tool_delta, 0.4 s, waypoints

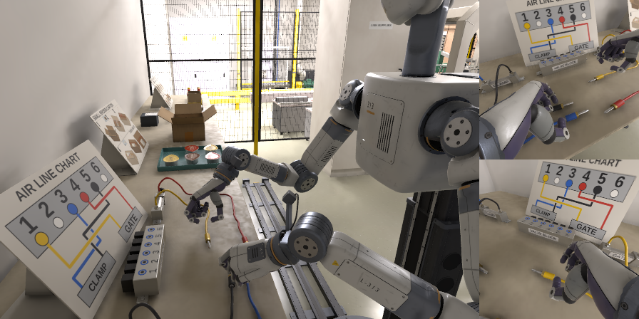R -103 485 749, 5 87 -48, -98 -5 -19, 18, tips 16 24 106, 17 70 107, 6 44 74, -10 40 66, -21 39 59. L 6 485 564, -9 87 48, 100 5 8, 19, tips 16 -23 107, 17 -71 107, 6 -44 74, -10 -40 67, -22 -39 60. Base. Camera 525, 0 35 94, 100 1 0

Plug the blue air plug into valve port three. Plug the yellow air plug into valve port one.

R496499540499500501501t500500500i500500500m500500500r500500500l500500500 L503511538500500499501t500500500i499500500m500500500l500500499
